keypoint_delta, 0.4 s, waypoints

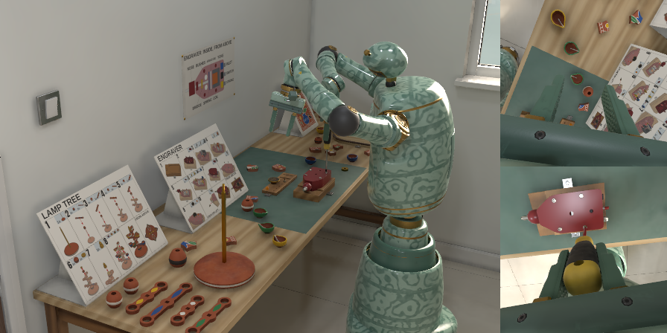R 308 846 2415, -6 100 2, 36 0 93, 31. L 104 704 2065, -24 96 -14, -95 -20 22, 48. Base. Camera 1079, 0 38 93, 100 -1 0

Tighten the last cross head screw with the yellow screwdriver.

R496504496511500549512499465 L499500500 B500500500
